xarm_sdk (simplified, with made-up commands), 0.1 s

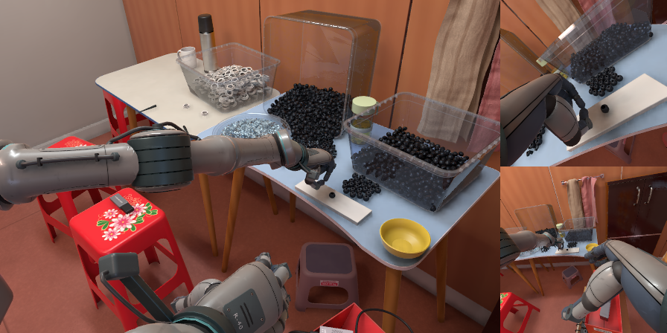R 450 36 309, -28 67 -69, 91 41 3, 93, tips 15 -10 122, 21 103 119, 4 105 123, -13 105 119, -28 101 98. L 686 533 41, 19 8 -98, -74 -64 -20, 0, tips 18 -39 104, 19 -55 103, 6 -34 79, -8 -30 71, -18 -31 63. Camera 484 -259 686, 1 81 -58, 100 -6 -6
right.set_servo_cartesian([450.3, 36.5, 308.6, 177.8, -46.3, 115.6])
right.set_gripper_position(850)
right.move_thumb(14.8, -9.7, 122.0)
right.move_index(21.3, 103.4, 119.1)
right.move_middle(3.9, 105.1, 122.9)
right.move_ring(-12.6, 105.4, 119.5)
right.move_little(-28.4, 101.5, 98.4)
left.set_servo_cartesian([685.6, 533.4, 40.6, -168.6, -3.3, -49.9])
left.set_gripper_position(0)
left.move_thumb(17.8, -39.1, 103.6)
left.move_index(19.4, -55.0, 103.2)
left.move_middle(6.4, -34.0, 78.9)
left.move_ring(-8.5, -29.6, 71.0)
left.move_little(-17.6, -30.9, 63.4)

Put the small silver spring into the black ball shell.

right.set_servo_cartesian([450.4, 36.5, 308.6, 177.7, -46.2, 115.6])
left.set_servo_cartesian([693.6, 522.8, 36.6, -163.0, -3.5, -49.0])
left.move_thumb(17.9, -41.7, 102.3)
left.move_index(19.3, -53.3, 102.3)
left.move_middle(6.3, -33.7, 79.3)
left.move_ring(-8.7, -29.5, 69.8)
left.move_little(-16.9, -31.4, 64.3)
